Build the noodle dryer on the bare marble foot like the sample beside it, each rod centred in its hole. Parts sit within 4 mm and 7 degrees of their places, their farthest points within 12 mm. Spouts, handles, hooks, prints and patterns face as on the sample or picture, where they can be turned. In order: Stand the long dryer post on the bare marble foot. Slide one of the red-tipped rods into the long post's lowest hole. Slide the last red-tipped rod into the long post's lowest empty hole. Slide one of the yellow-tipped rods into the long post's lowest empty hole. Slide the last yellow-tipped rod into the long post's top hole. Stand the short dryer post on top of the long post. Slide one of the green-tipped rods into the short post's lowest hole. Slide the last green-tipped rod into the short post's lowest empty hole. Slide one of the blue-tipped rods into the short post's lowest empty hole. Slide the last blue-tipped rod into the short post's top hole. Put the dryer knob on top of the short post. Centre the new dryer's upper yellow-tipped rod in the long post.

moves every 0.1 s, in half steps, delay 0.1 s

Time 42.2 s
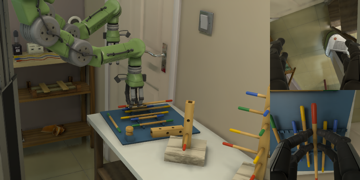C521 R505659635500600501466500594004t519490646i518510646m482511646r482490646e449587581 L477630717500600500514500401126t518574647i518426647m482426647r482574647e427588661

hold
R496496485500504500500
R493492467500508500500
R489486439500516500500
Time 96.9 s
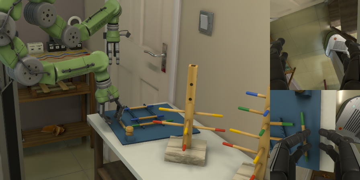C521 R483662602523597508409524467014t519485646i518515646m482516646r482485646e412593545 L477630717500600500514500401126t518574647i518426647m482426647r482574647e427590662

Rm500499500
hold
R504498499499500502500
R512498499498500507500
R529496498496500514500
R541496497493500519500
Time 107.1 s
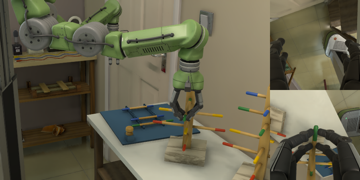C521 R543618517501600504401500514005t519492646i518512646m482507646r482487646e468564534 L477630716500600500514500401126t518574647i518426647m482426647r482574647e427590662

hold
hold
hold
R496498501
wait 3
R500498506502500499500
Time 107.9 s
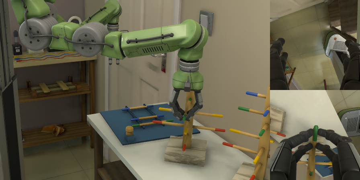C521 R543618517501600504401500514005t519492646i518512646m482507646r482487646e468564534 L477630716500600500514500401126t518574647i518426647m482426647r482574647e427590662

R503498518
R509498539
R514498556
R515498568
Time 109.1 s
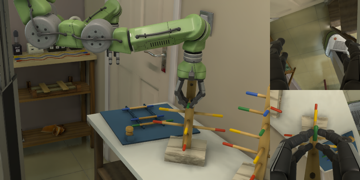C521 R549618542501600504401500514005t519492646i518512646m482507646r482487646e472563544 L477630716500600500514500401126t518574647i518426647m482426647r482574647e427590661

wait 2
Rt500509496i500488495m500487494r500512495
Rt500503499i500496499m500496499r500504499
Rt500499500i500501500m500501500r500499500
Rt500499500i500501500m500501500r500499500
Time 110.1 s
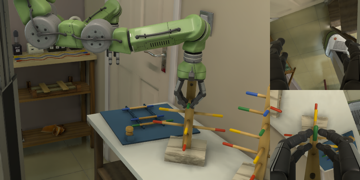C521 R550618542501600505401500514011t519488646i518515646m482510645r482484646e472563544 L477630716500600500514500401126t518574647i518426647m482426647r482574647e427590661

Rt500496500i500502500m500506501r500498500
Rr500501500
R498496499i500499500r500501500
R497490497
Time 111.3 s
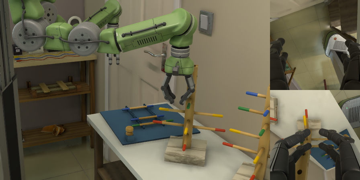C521 R537614540502600504404501527016t519484646i518516646m482515646r482484646e460567544 L477630716500600500514500401126t518574647i518426647m482426647r482574647e427590661

R418542563501534502500t500504499i500495499m500495498r500505499
R427546566501534502500t500499502i500503502m500504502r500497502
R435550572499532502500t500499501
R445554576499532502500
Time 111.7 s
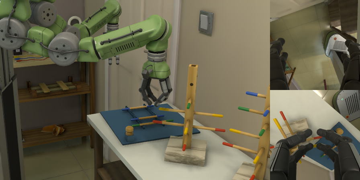C521 R518623555502600502415501552010t518486646i518513646m482512646r482487646e440579550 L477630717500600500514500401126t518574647i518426647m482426647r482574647e427590662

R454554581501532502500
R466556585501532502500m500501500
R476558586501532502500
R487560585501532502500
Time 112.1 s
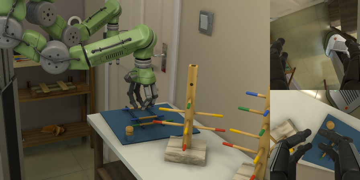C521 R510634570501600501427500568013t518485647i518515647m482514647r482485647e435585553 L477630716500600500514500401126t518574647i518426647m482426647r482574647e427590662

R495560587500532500500
R502558589500532500500
R508558587502534499500
R513556584502532499500
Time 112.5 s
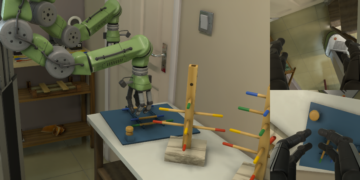C521 R509647589500600499445501583013t518485646i518515647m482515647r482485647e438590558 L477630717500600500513500401126t518574647i518426647m482426647r482574647e427590662

R515550577502528499500
R514536558501522498500
R510524537501514498500
R504510515502506499500
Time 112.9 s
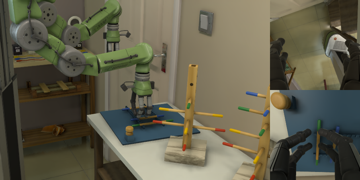C521 R512658606500600499464501593013t518485646i518515647m482515647r482485647e446591567 L477630717500600500514500401126t518574647i518426647m482426647r482574647e427590661

R501502502502502499500
hold
hold
hold
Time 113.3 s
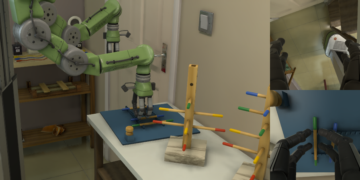C521 R513659607500600499466500594013t518485646i518515647m482515647r482485647e446591567 L477630717500600500514500401126t518574647i518426647m482426647r482574647e427590661

hold
R499498498
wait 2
R499504498
R499512498
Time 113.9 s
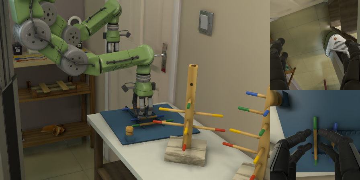C521 R513659607500600500466500594013t518485646i518515647m482515647r482485647e447591567 L477630717500600500514500401126t518574647i518426647m482426647r482574647e427590661

R499524498
R499534498500502500500
R500536500
R500532500
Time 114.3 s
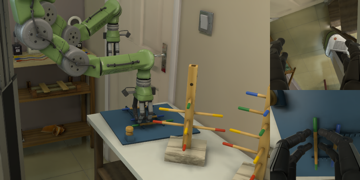C521 R513665607500600500466500594013t518485646i518515647m482515647r482485647e447591568 L477630717500600500514500401126t518574647i518426647m482426647r482574647e427590661

R498524499
R498514499
R497506497
R497502497
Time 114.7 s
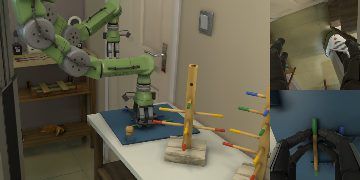C521 R513670607500600500467500594013t518485646i518515647m482515647r482485647e448592568 L477630717500600500514500401126t518574647i518426647m482426647r482574647e427590661

hold
Rt500503500i500497500m500497500r500503500
Rt500505500i500495500m500495500r500505500
Ri500495500m500495500r500505500
Rt500505500i500497500m500499500r500505500
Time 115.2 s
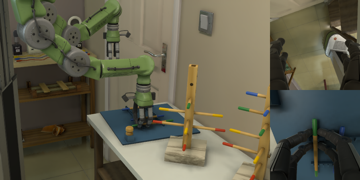C521 R513670607500600500466500594008t518488647i518512647m482513647r482488647e448592568 L477630717500600500514500401126t518574647i518426647m482426647r482574647e427590661

Rt500503499i500495498m500496498r500504498
Rt500507496i500488494m500488494r500511494
Rt500512494i500480490m500480491r500518491
Rt500513494i500479490m500479491r500519491
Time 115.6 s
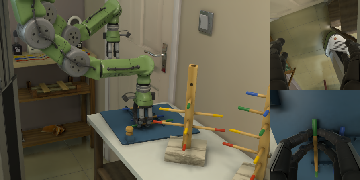C521 R513670607500600500466500594005t518490646i518511647m482511646r482490646e448592568 L477630717500600500514500401126t518574647i518426647m482426647r482574647e427590661

Rt500513494i500480491m500480491
R499490498
R499478498
R498462499
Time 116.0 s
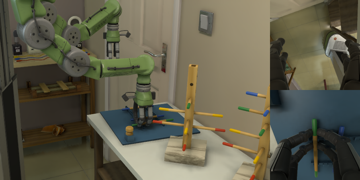C521 R514669607500600500466500594004t518490646i518510646m482510646r482490646e448592568 L477630717500600500514500401126t518574647i518426647m482426647r482574647e427590661

R498452499
R498458499
R498470499
R498484499
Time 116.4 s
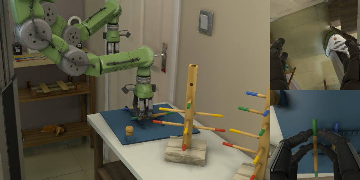C521 R513660607500600500466500594004t518490646i518510646m482510646r482490646e447591568 L477630717500600500514500401126t518574647i518426647m482426647r482574647e427590661

R499494498
hold
hold
R497488490500504500500
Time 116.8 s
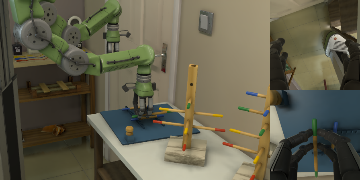C521 R513659607500600500466500594004t518490646i518510646m482510646r482490646e447591568 L477630717500600500514500401126t518574647i518426647m482426647r482574647e427590661

R494474479500508500500
R492454463500516500500
R490436449500524500500
R489424439500528500500
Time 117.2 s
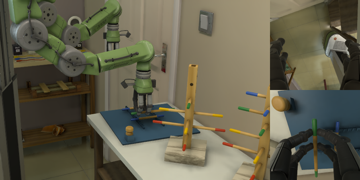C521 R512652602500600500474500597004t518490646i518510646m482510646r482490646e445591565 L477630717500600500514500401126t518574647i518426647m482426647r482574647e427590661

R487420433500530500500
R487418433501530502500
R489416432501530502500
R490416434499530502500
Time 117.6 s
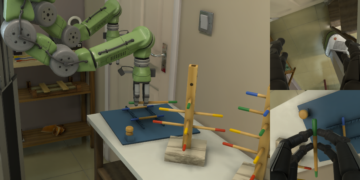C521 R510634587500600501498499600004t518490646i518510646m482510646r482490646e440588558 L477630717500600500514500401126t518574647i518426647m482426647r482574647e427590662

R490418434498530501500
R490420434498530501500
R492424436499528502500
R502440448499522502500
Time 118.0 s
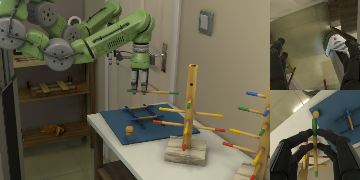C521 R508617573500600501519499598004t518490646i518510646m482510646r482490646e438580554 L477630717500600500514500401126t518574647i518426647m482426647r482574647e427590662

R512460461498516501500
R514480477
R513492488
R507498496
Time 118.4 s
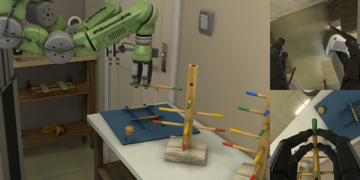C521 R511612568500600500526500597004t518490646i518510646m482510646r482490646e440576553 L477630716500600500514500401126t518574647i518426647m482426647r482574647e427590662

hold
R498498499
hold
hold
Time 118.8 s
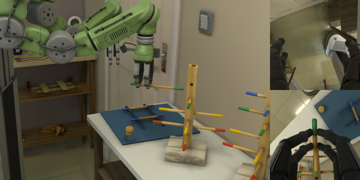C521 R511612568500600500526500597004t518490646i518510646m482510646r482490646e441576553 L477630717500600500514500401126t518574647i518426647m482426647r482574647e427590662

hold
R501500498
R505502496
R511502495502500499500
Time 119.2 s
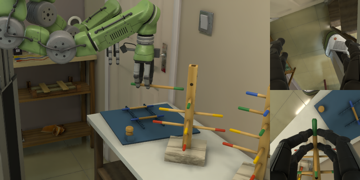C521 R512612568500600500526500597004t518490646i518510646m482510646r482490646e441576553 L477630717500600500514500401126t518574647i518426647m482426647r482574647e427590662

R515500494
R517498493
R515500494
R511500495
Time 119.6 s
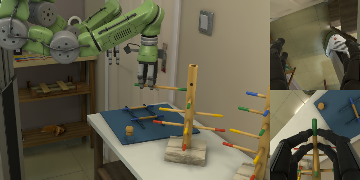C521 R515612567500600501526499597004t518490646i518510646m482510646r482490646e444576553 L477630717500600500514500401126t518574647i518426647m482426647r482574647e427590662

R507498496
hold
hold
hold
R498500499
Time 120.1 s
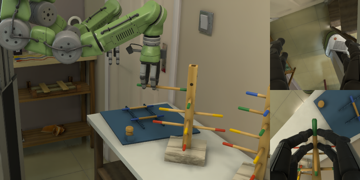C521 R517612567500600501526499597004t518490646i518510646m482510646r482490646e446576553 L477630717500600500514500401126t518574647i518426647m482426647r482574647e427590662

R499500498
R507498496
R517498493
R537498490e535482500
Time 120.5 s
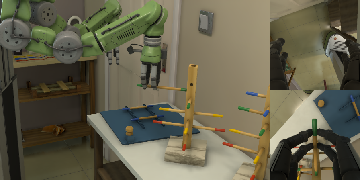C521 R518612566500600501526499597004t518490646i518510646m482510646r482490646e446576553 L477630717500600500514500401126t518574647i518426647m482426647r482574647e427590662

R554500485498498501500e546470501 Le500500500
R567498481
R569498480
R565496480
